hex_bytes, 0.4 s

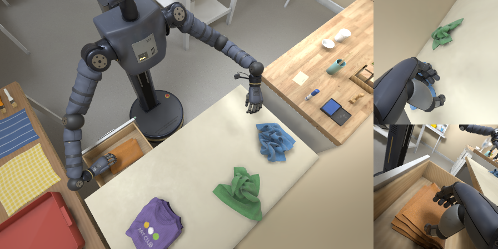R -460 1090 215, 7 94 33, 68 -29 67, 53, tips 15 13 124, 21 80 125, 4 80 125, -12 81 121, -27 83 109. L 371 912 486, 1 98 -18, -7 18 98, 34, tips 15 -23 124, 21 -71 126, 4 -71 125, -13 -72 122, -28 -74 109. Base. Camera 1839, 2 92 38, 100 -2 0

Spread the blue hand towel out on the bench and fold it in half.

8078037D8800800800747800800800800800800800800800800800800800800800800800800800800800A70800800800800800800800800800800800800800800800800800800
